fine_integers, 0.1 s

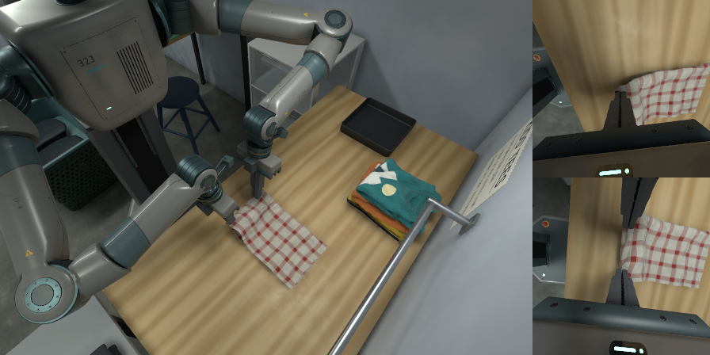R 479 -3 840, 7 17 -98, 100 -1 7, 3. L 479 114 842, 8 -18 -98, 100 2 7, 2. Base. Camera 823 -219 1608, -39 42 -82, 74 67 0
47899,-327,84037,-21612,-21605,-2645,260,47867,11386,84169,20739,21091,-1140,194,0,0,0

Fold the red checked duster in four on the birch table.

48740,-352,85797,-21617,-21605,-2604,547,48745,11427,85923,20745,21101,-1136,492,1,9,-5
